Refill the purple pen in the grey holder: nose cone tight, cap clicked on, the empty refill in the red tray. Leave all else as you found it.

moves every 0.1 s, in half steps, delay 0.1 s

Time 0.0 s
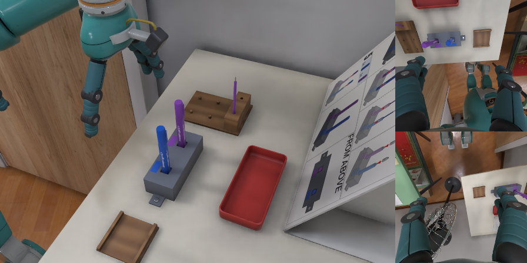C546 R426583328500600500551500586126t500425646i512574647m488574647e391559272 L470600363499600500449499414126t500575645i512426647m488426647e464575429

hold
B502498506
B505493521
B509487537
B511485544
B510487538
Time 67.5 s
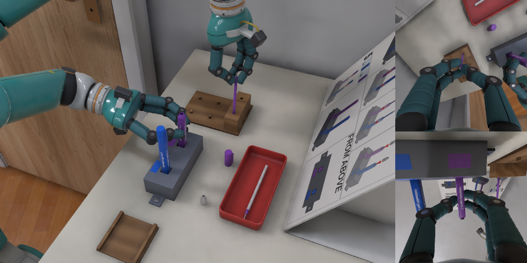C546 R488640385593525474527500596007t500487645i512512646m488511646e410589339 L514624406509600500419507441000t500506644i512492646m488497645e449576450

L502418501
L499410497500500500500
L486412487498500499500
L469422477
L451444464e491474496
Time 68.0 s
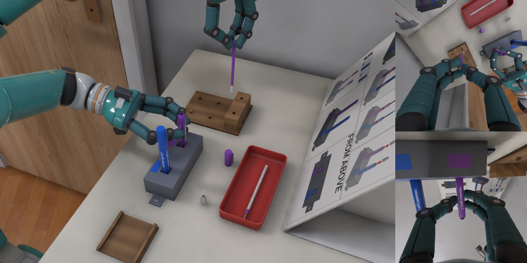C546 R488640385593525474527500596007t500487645i512512646m488511646e410589339 L512603404510600498419507441000t500506644i512492646m488497645e449572447

L435470450500500500500e486480507
L429490445497500501500
L429500445
L436504453
L449504463
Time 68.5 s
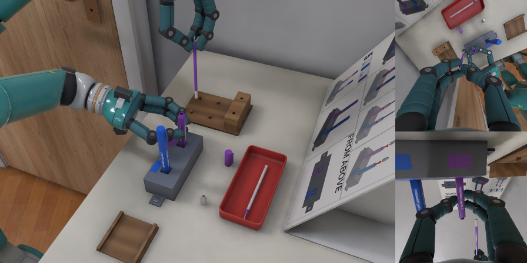C546 R488640385593525474527500596007t500487645i512512646m488511646e410589339 L492597389510599498419507441000t500506644i512492646m488497645e447567448

L474504479
L494502493
hold
hold
L505506498501500503500
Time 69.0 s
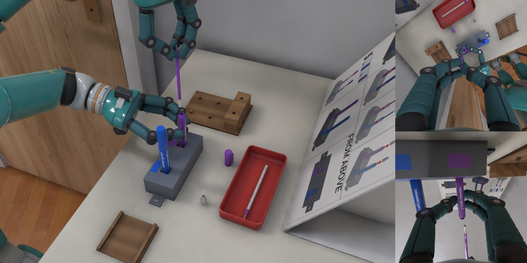C546 R488640385593525474527500596007t500487645i512512646m488511646e410589339 L488597387509600497419506441000t500506644i512492646m488497645e447567448

L508510493
L508514493501500503500
L506514496501500503500
L505508498
hold
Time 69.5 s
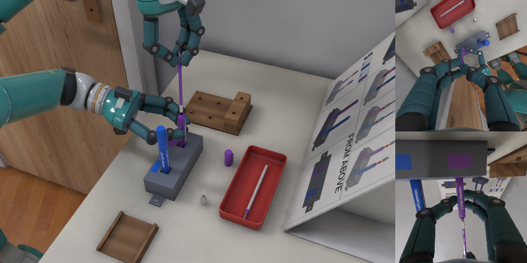C546 R488640385593525474527500596007t500487645i512512646m488511646e410589339 L489600385507600498419505441000t500506644i512492646m488497645e448568446

hold
hold
L500504500
L500506500
L500510500
L503512499
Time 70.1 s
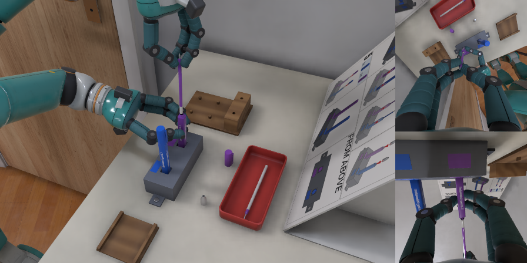C546 R488640385593525474527500596007t500487645i512512646m488511646e410589339 L489600385507600498419505441000t500506644i512492646m488497645e448568446

L503510499
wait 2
L502500501
L502504501
L500530500
L500558500
